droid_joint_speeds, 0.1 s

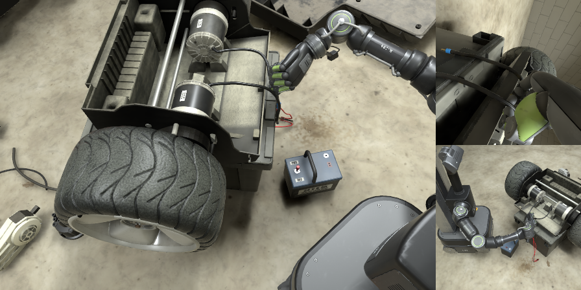R joints 67 55 122 76 136 69 37, 577 -114 393, 70 54 -47, -61 79 0, 0, tips 18 39 98, 22 59 96, 7 50 61, -12 47 55, -25 45 51. Torso joints 136. Camera 172 295 1119, 42 -23 -88, -63 -77 -10

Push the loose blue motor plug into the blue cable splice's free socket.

[-0.15, 0.13, -0.02, 0.29, 0.03, -0.19, -0.01, 1.00, 0.000, 0.000, 0.000, 0.000, 0.000, 0.000, 0.000, 0.000, 0.000, 0.000, 0.000, 0.000, 0.000, 0.000, 0.000, 0.000]
